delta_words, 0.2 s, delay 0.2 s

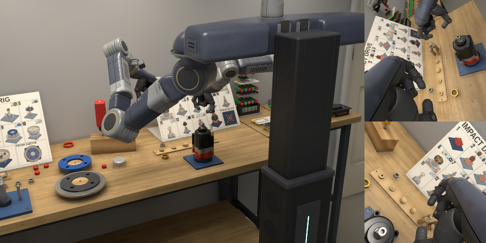R 73 555 1558, -1 100 1, -66 -2 75, 23, tips 17 21 106, 16 75 108, 6 44 75, -10 40 66, -21 39 60. L -140 469 1463, 1 100 1, -73 1 -69, 9, tips 18 -30 107, 18 -64 108, 6 -43 74, -10 -40 66, -21 -39 60. Base. Camera 743, -1 36 93, 100 2 0

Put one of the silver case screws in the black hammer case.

R right 5 down 6 away 43 tipaway 1 ccw 3 tipleft 1 close 4t499500500i501492500m500500499r500500501l500500499 L right 0 close 1t500500500i500500500m500500500r500500500l500500500 B500500500
